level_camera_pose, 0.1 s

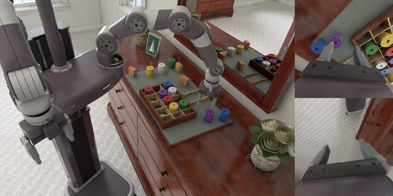R -255 516 380, 0 100 0, 65 0 76, 94. L 313 755 834, -1 100 0, -91 -1 42, 62. Base. Camera 877, 1 65 76, 100 -2 0
R436629345500600500565500576094 L578689458499600500409499542062 B500500500

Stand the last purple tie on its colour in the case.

L586692457500600500410500543066
